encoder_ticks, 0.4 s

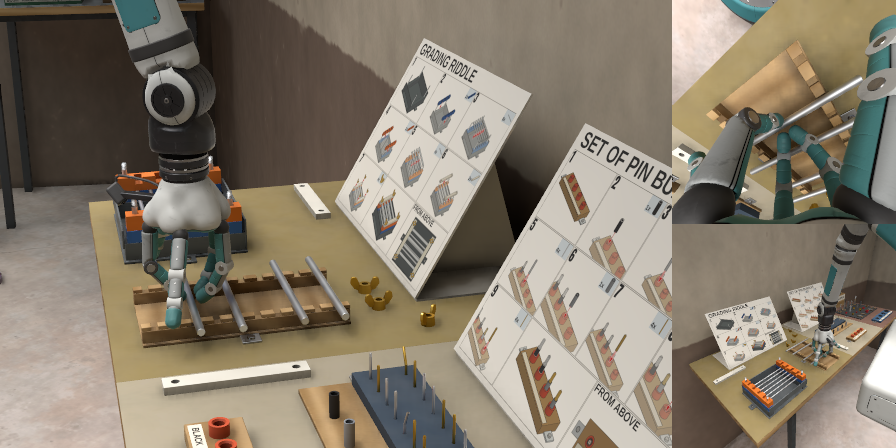R joints 35 53 108 0 19 -29, 449 -275 38, 0 0 -100, 99 -12 0, 13, tips 0 -14 146, 112 -37 129, 8 11 146, -8 11 146, -109 -36 132. Torso joints 861. Base. Camera 145 -1547 578, 34 88 -33, 93 -37 -1
2450,2651,3276,2049,2261,1724,13,0,-14,146,112,-37,129,8,11,146,-8,11,146,-109,-36,132,861,0,0,2048

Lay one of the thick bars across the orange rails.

2451,2663,3271,2049,2254,1723,15,0,-15,147,113,-37,129,9,12,146,-9,13,146,-113,-37,129,861,0,0,2048
